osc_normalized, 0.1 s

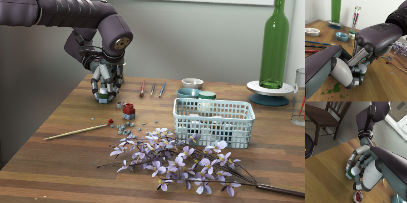R 650 -189 27, -1 10 -99, 5 99 10, 7, tips 6 26 121, 18 59 122, 7 37 66, -9 36 57, -23 35 52. L 657 -189 17, -15 -77 -62, -98 21 -2, 13, tips 12 -16 138, 15 -50 143, 7 -38 66, -9 -36 58, -23 -36 52. Camera 451 -1665 473, 22 93 -30, 97 -22 4

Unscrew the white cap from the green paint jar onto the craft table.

[-0.006, -0.002, 0.002, 0.001, -0.001, -0.053, 1.00, -0.006, -0.043, 0.014, 0.005, 0.046, 0.025, 0.000, 0.000, 0.000, 0.000, 0.000, 0.000, 0.000, 0.000, 0.000, 0.000, 0.000, 0.000, 0.003, -0.004, 0.048, 1.00, 0.000, 0.000, 0.000, 0.000, 0.000, 0.000, 0.000, 0.000, 0.000, 0.000, 0.000, 0.000, 0.000, 0.000, 0.000]
